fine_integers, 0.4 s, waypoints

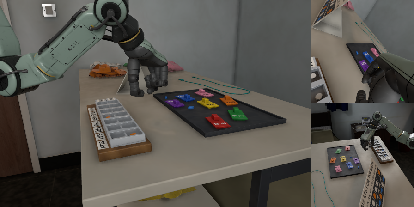R 555 -128 65, -1 0 -100, 78 63 -1, 9, tips 22 36 129, 24 77 131, 8 52 89, -13 48 80. Base. Camera 448 -745 230, 20 94 -29, 98 -22 -3
55493,-12780,6484,-13542,-28287,71,907,2199,3627,12878,2395,7678,13095,805,5210,8896,-1336,4834,7971,0,0,0

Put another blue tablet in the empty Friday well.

65268,-11399,6035,-6998,-30603,-60,929,2207,3635,12879,2397,7683,13091,805,5210,8996,-1340,4878,7980,-2,1,-6
